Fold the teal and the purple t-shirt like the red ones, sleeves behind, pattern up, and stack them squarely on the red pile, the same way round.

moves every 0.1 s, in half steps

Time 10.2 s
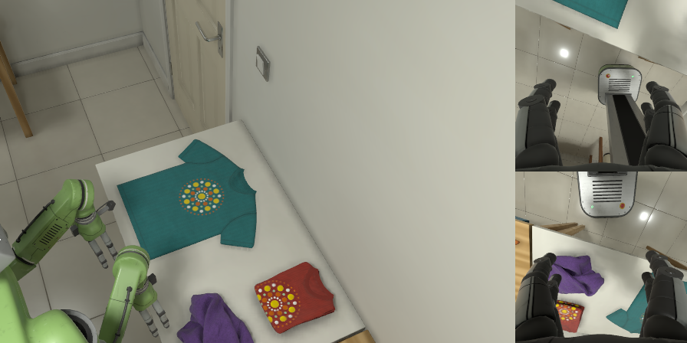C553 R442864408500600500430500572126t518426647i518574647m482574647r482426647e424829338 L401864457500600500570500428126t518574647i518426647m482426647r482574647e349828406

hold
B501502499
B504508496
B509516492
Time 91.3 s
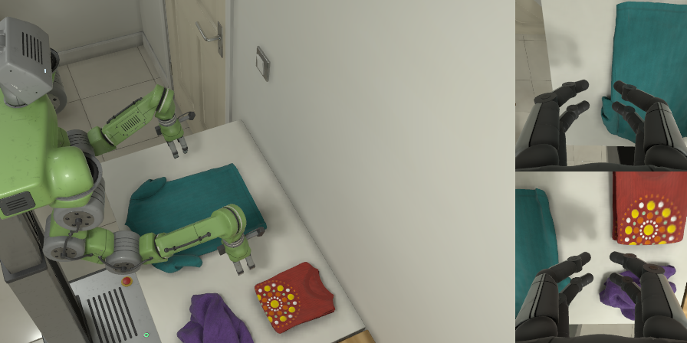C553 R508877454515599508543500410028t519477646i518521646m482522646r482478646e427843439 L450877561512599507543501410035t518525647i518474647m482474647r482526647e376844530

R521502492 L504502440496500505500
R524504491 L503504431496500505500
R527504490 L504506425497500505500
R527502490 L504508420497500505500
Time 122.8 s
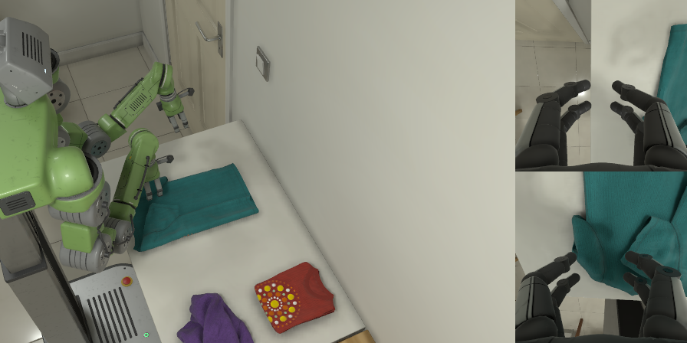C553 R427897535496600508543509410070t519457647i518543647m482543646r482457647e414848456 L447884597516599507544500410031t518523646i518477647m482477647r482523646e385847542

Rt500503500i500497500m500497500r500503500
R501498494t500508500i500492500m500491500r500508500
R501498487498500499500t500512500i500488500m500488500r500512500
R506500477t500512500i500488500m500488500r500512500
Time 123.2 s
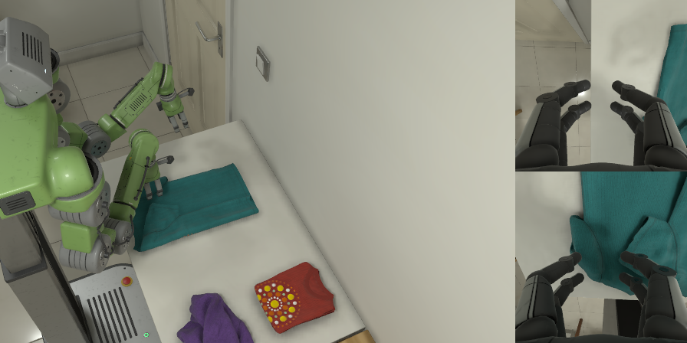C553 R428896534497600507543508410052t519466647i518534647m482534646r482466647e414848455 L447884597516599507544500410031t518523646i518477647m482477647r482523646e385847542

R509500467496500498500t500502500i500498500m500498500r500502500
R510502459495500497500t500510497i500487497m500487497r500514497
R513502453495500497500t500504500i500498500m500498500r500503500
R517506448495500497500i500496500m500496500r500503500
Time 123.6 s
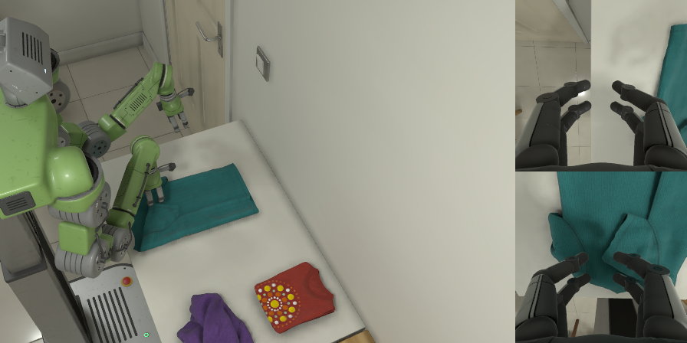C553 R430897525498600504543505410036t519474646i518526646m482526646r482475646e414848450 L447884597516599507544500410031t518523646i518477647m482477647r482523646e385847542

R519506449495500497500t500508498i500488497m500489497r500512497
R516508450t499500500i500499501m500499501r500500501
R517508453496500498500t500498500i500502501r500498501
R517512453
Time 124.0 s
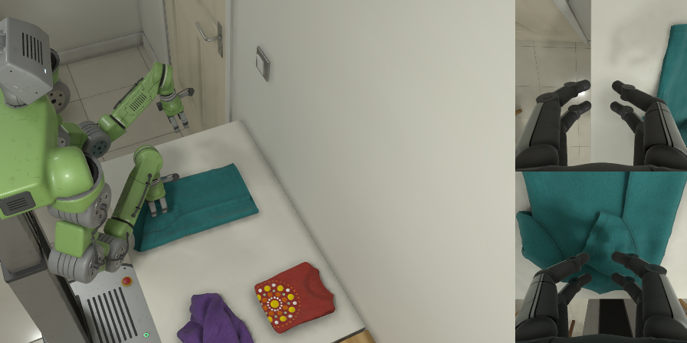C553 R435899515499600501543502410034t518475646i518524646m482524646r482476647e412849442 L447884597516599507544500410031t518523646i518477647m482477647r482523646e385847542

R519512454497500497500
R518514456
R518516456r500499500
R517522457
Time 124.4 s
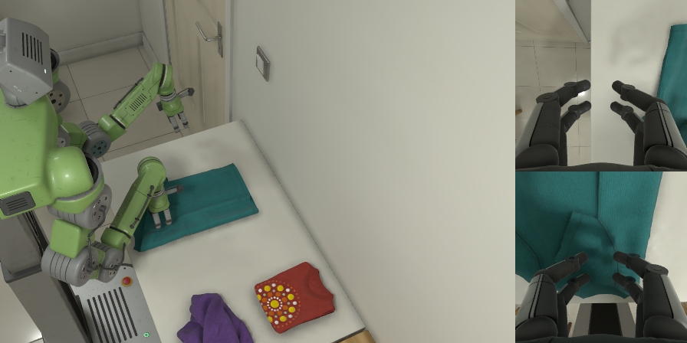C553 R439902505500600500543500410036t519474646i518526646m482525647r482474647e410849435 L447884597516599507544500410031t518523646i518477647m482477647r482523646e385847542

R516526461
R510528474
R503528488
R499522497
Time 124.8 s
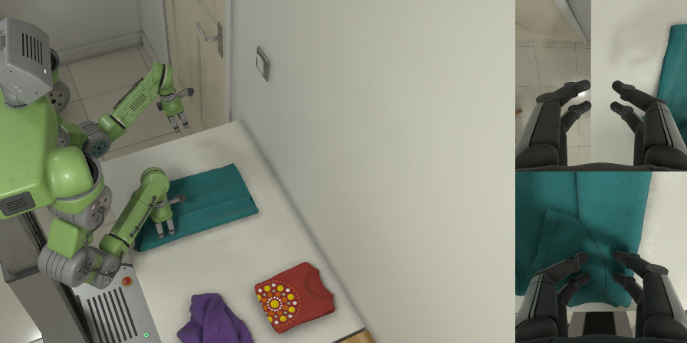C553 R441908501500600500543500410036t519474646i518526646m482525647r482474647e408850431 L447884597515599507544500410031t518523646i518477647m482477647r482523646e385847542

R500514500
hold
hold
hold
R499500497m500501500
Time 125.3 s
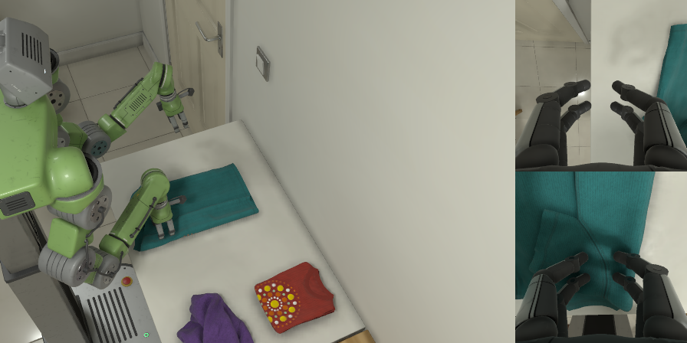C553 R441909501500600500543500410036t519474646i518526646m482525647r482474647e408851431 L447884597516599507544500410031t518523646i518477647m482477647r482523646e385847542

R501500494
R502500490
R503500488
R505500485
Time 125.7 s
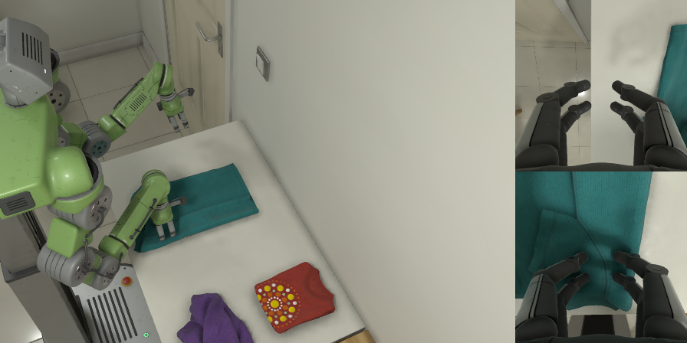C553 R441909499500600500543500410036t519474646i518526646m482526647r482474647e408851430 L447884597515599507544500410031t518523646i518477647m482477647r482523646e385847542

R505502485 L499498497
R505502485
R507500485
R507500485i500501501m500502500
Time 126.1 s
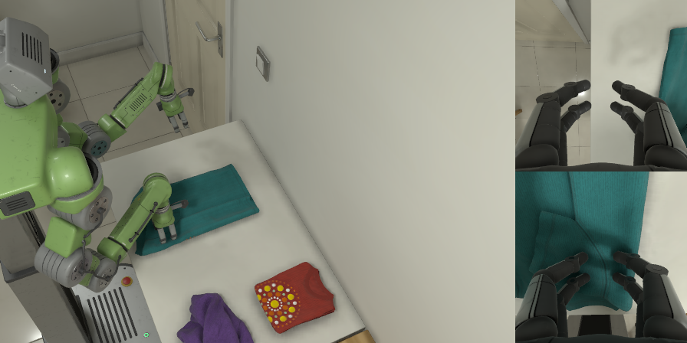C553 R443909497500600500543500410036t519474646i518525646m482525647r482474647e406850429 L447884597515599507544500410031t518523646i518477647m482477647r482523646e385847542

R504500486
R503500488
R502502492
hold
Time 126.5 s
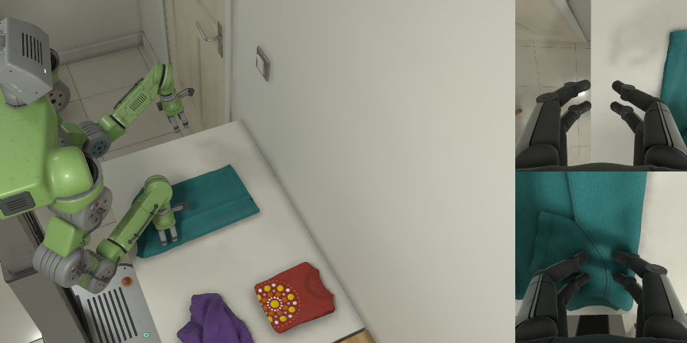C553 R444909495500600500543500410036t519474646i518525647m482526646r482474647e406850428 L447884597515599507544500410031t518523646i518477647m482477647r482523646e385847542

R499500497i500502500
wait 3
L497498492
L496500485499500502500
Rm500500501 L496500476498500504500
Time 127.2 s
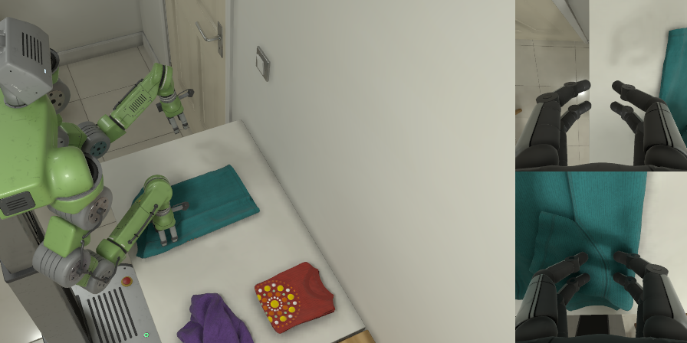C553 R444909495500600500543500410036t519474646i518526647m482526646r482474647e406850428 L447884595515599507544500410031t518523646i518477647m482477647r482523646e384847541

Rr500501500 L494502464497500505500
L492506450497500507500
L490508440496500509500
L490510431496500509500
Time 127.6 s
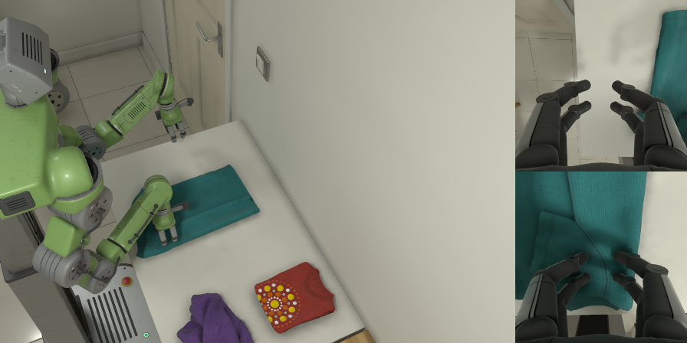C553 R444909495500600500543500410036t519474646i518526647m482526647r482474647e406850428 L445886585509599505544500410031t518523646i518477647m482477647r482523646e382847537

Re500502500 L491514428496500509500e478496472
Rm500501500 L491516428496502509500
L491518428495500506500
L491522428495500506500
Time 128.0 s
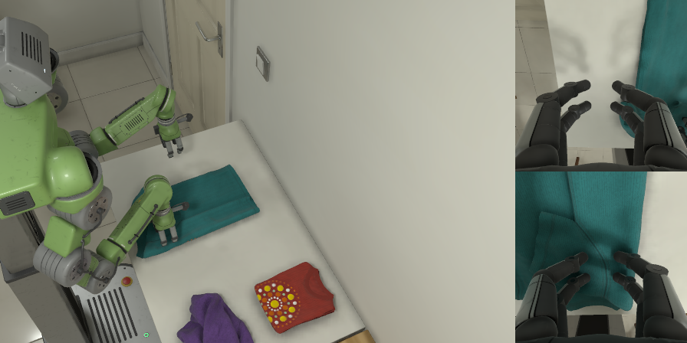C553 R444909495500600500543500410037t519474646i518526647m482526647r482474647e406850428 L443889570504600502544500410031t518523646i518477647m482477647r482523646e377847532

L493524429
L495524429497500505500
L495524429
Rm500501500r500499500 L494524431
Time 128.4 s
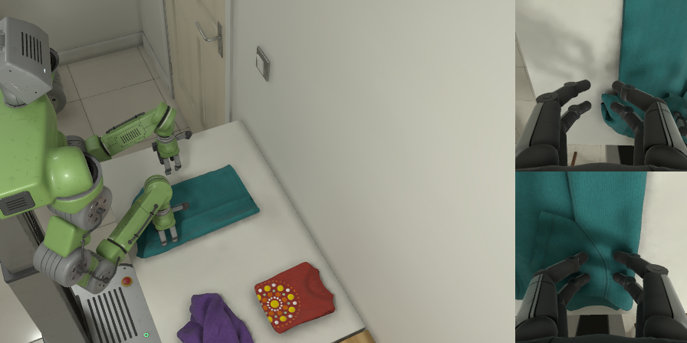C553 R444909495500600500543500410037t519474646i518526647m482526647r482474647e406850428 L442895555500600501544501410031t518523646i518477647m482477647r482523646e372849528

L497526430497500501500
L499528425
L499532425
L500536438
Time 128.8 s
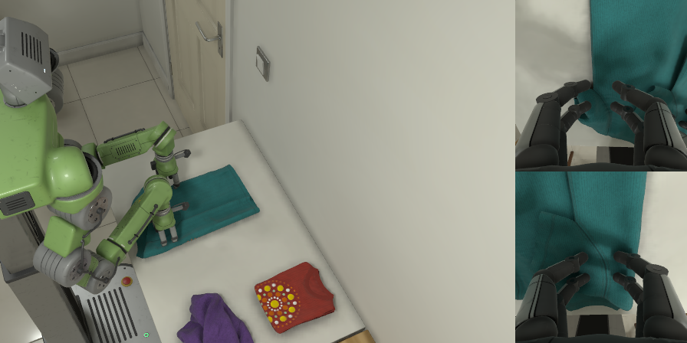C553 R444909495500600500543500410037t519474646i518526647m482526647r482474647e406850428 L442901540500600501544501410030t518523646i518477647m482477647r482523646e368852526

L500538458
Ri500501500 L499536478
Rr500501500 L499532493
L498524499
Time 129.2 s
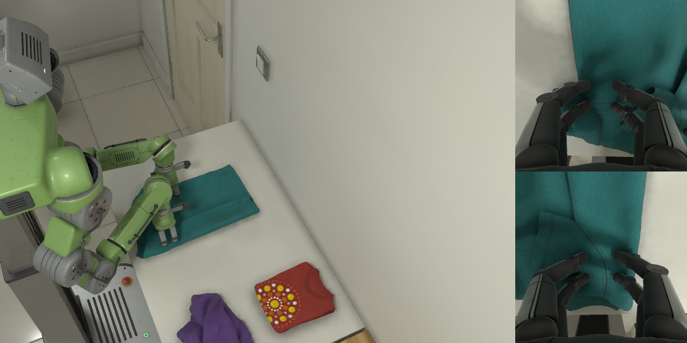C553 R444909495500600500543500410036t519474646i518526647m482526647r482474647e406850428 L442909536500600500544500410030t518523646i518477647m482477647r482523646e366854526

L499516502
L500508500
Rm500500499
hold
hold
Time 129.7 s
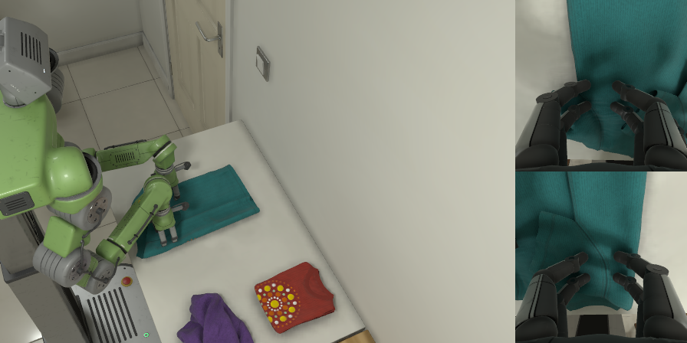C553 R444909495500600500543500410037t519474646i518526647m482526646r482474647e406850428 L442910536500600500544500410030t518523646i518477646m482477646r482523646e366854526

R501500498
R503500495m500500501
R504500491
R505500489
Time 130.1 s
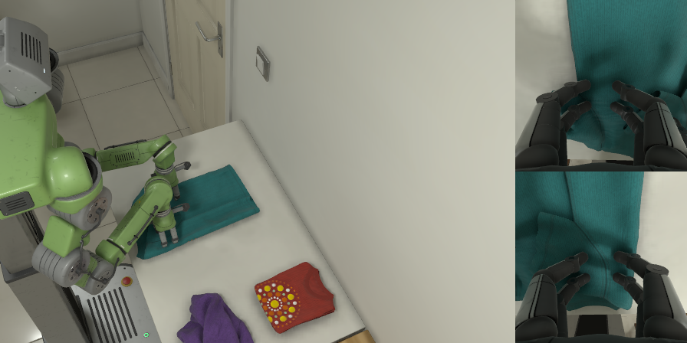C553 R444909493500600500543500410037t519474646i518526646m482526646r482474647e405850427 L442910536500600500544500410030t518523646i518477646m482477646r482523646e366854526

R505502489
R506502487 Lm500499501
R506500487r500499500
R506500487
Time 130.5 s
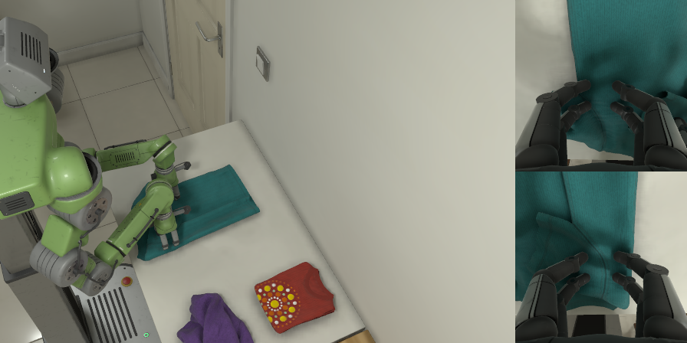C553 R445909491500600500543500410037t519474646i518526646m482525646r482474647e404850426 L442910536500600500544500410030t518523646i518477646m482477646r482523646e366854526

R506500487m500502500 Lr500500501
R506500487
R504500491r500501500
R503502495
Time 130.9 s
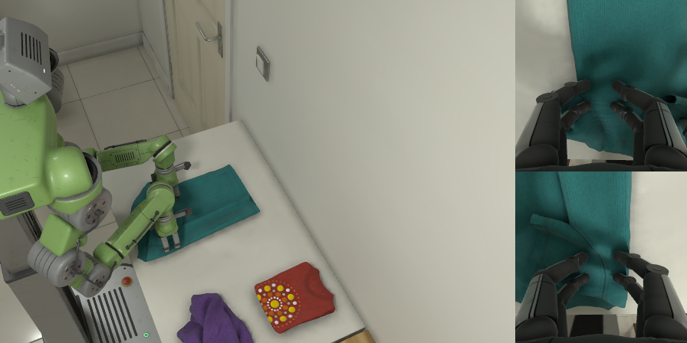C553 R446909489500600500543500410037t519474646i518526646m482526646r482473647e403850425 L442910535500600500544500410030t518523646i518477646m482477647r482523647e366854526

hold
Rr500501500
Rm500501501 Li500501501r500501500
hold
R500500500 Lm500500501
R500496500r500502500 L497500501
R501492498 L497494501
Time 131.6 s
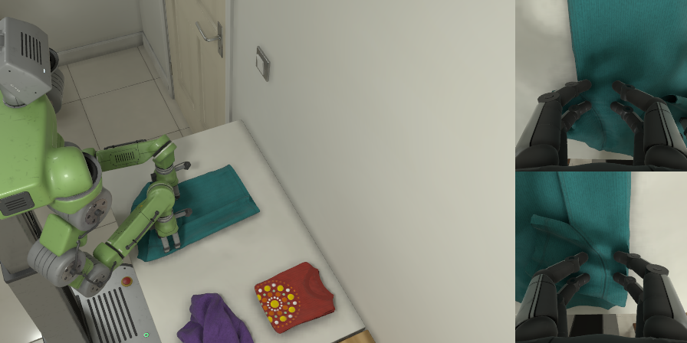C553 R446909489500600500543500410037t519474646i518526646m482526647r482474647e403850425 L442910536500600500544500410029t518523646i518478647m482477647r482523647e366854526

R500482500r500501500 L500482500
R500472500i500499500m500500499 L500470500i500499499
R497468501i500499500r500499500 L498464499
R497468501 L497462503m500500499
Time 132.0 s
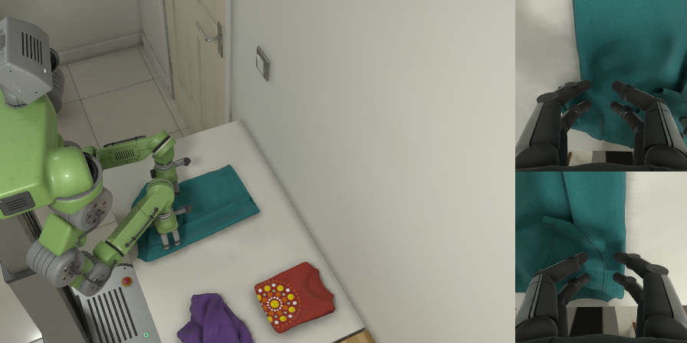C553 R447903489500600500543500410036t519474646i518526647m482526646r482475647e403848425 L442904536500600500544500410030t518523646i518477646m482477647r482523647e366853526

R495466506 L499464513
R490466511 L503464526501500498500
R484468519 L504468544502500496500
R482470529 L505468562502500496500
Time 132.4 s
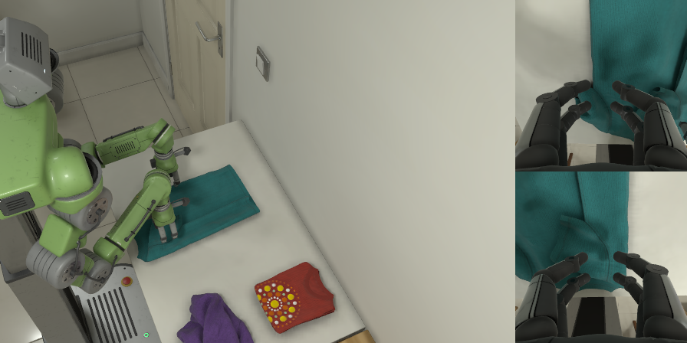C553 R444896492500600500543500410036t519474646i518526647m482526646r482474647e404847427 L443896543502600500544500410030t518523646i518477646m482477646r482523647e368851526

R477472536 L505472575502500496500
R473476538 L508474583504500495500
R472480542 L509478590504500495500
R471482544 L511480591504500495500
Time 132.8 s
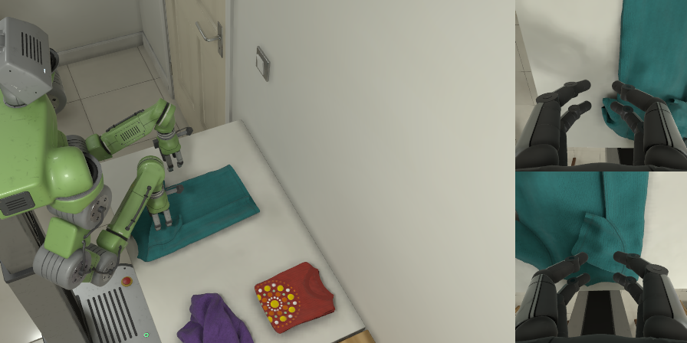C553 R439892501501600500543500410036t519474646i518526647m482526646r482474647e408846431 L445891561505600502543500410030t518523646i518477646m482477646r482523647e373849528

R471486544 L510484588504500495500
R473492545 L510486584504500495500
R472496542 L510488578503500495500
R473498540 L510490573503500495500
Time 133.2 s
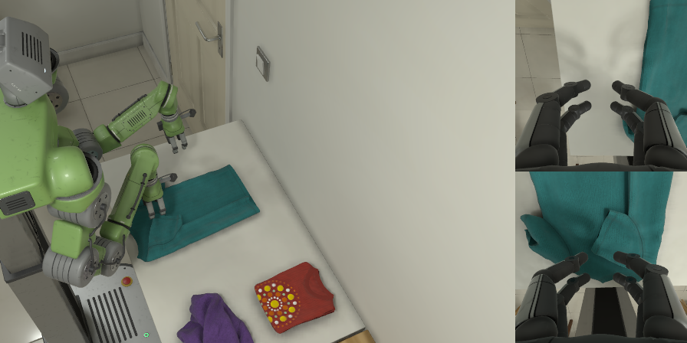C553 R433890510500600500543500410036t519474646i518526647m482526646r482474647e411846438 L447889579509600503543499410030t518523646i518477646m482477646r482523647e380848534

R473500540 L512492569504500495500
R472500542 L512492569504500495500
R471500544 L512492569504500495500
R472502547 L514492570504500495500
